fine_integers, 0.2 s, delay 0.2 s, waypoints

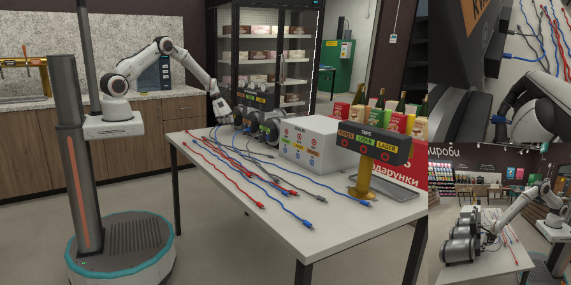R 766 173 864, 39 26 -88, -1 -96 -29, 0, tips 20 51 153, 26 81 156, 9 64 89, -14 61 79, -31 59 72. Base. Camera 119 -1594 1362, 27 91 -32, 96 -29 -1
76647,17295,86412,-27990,1042,-5662,0,1963,5128,15312,2578,8091,15611,926,6388,8909,-1428,6120,7946,-3145,5925,7167,0,0,0

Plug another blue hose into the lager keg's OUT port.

77803,17731,86659,-28118,2001,-5557,0,2830,7850,13804,3170,5385,13831,928,6391,8901,-1447,6134,7893,-3098,5928,7183,-33,-74,0
